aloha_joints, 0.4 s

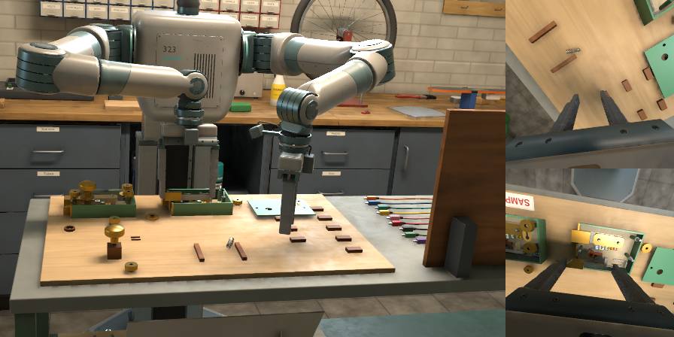R joints 90 23 -97 127 -102 86 -75, 468 -42 945, 14 0 -99, 0 100 0, 109. L joints 97 25 -106 82 -82 78 -58, 692 143 950, 0 0 -100, -92 39 0, 52. Torso joints 725. Base. Camera 2021 -291 1481, -93 24 -28, 23 97 7
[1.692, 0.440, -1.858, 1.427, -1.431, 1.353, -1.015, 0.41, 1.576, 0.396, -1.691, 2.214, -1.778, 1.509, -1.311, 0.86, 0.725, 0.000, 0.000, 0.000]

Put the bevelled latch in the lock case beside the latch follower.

[1.692, 0.440, -1.858, 1.427, -1.431, 1.353, -1.015, 0.41, 1.563, 0.400, -1.689, 2.192, -1.749, 1.499, -1.339, 0.78, 0.725, 0.000, 0.000, 0.000]
